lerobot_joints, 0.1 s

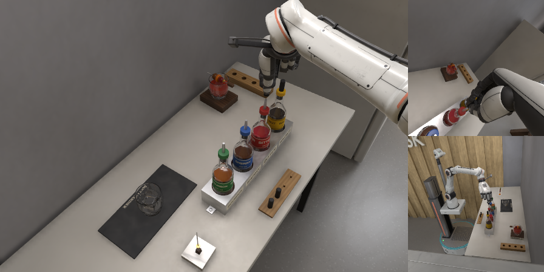R joints 23 14 79 -46 71 27, 633 -315 315, 0 0 -100, 47 -88 0, 4, tips 22 54 176, 34 78 178, 8 81 178, -15 60 80, -31 59 72. Torso joints 409. Base. Camera 318 362 916, 42 -52 -74, -79 -61 -3
{"j1.pos": 22.8, "j2.pos": 13.7, "j3.pos": 78.5, "j4.pos": -45.7, "j5.pos": 70.9, "j6.pos": 27.2, "grip.pos": 3, "thumb_x.pos": 21.7, "thumb_y.pos": 53.7, "thumb_z.pos": 176.2, "index_x.pos": 34.2, "index_y.pos": 77.6, "index_z.pos": 178.1, "middle_x.pos": 8.3, "middle_y.pos": 80.8, "middle_z.pos": 177.8, "ring_x.pos": -14.6, "ring_y.pos": 60.3, "ring_z.pos": 80.0, "little_x.pos": -31.1, "little_y.pos": 59.3, "little_z.pos": 72.4, "t1.pos": 408.6, "forward.pos": 0.0, "left.pos": 0.0, "turn_left.pos": 0.0}

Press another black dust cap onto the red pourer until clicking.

{"j1.pos": 22.2, "j2.pos": 12.7, "j3.pos": 80.8, "j4.pos": -46.9, "j5.pos": 68.8, "j6.pos": 29.9, "grip.pos": 0, "thumb_x.pos": 22.4, "thumb_y.pos": 64.3, "thumb_z.pos": 173.1, "index_x.pos": 31.9, "index_y.pos": 72.6, "index_z.pos": 176.1, "middle_x.pos": 8.1, "middle_y.pos": 76.1, "middle_z.pos": 175.6, "ring_x.pos": -14.9, "ring_y.pos": 60.7, "ring_z.pos": 79.9, "little_x.pos": -30.3, "little_y.pos": 58.8, "little_z.pos": 72.6, "t1.pos": 408.6, "forward.pos": 0.0, "left.pos": 0.0, "turn_left.pos": 0.0}
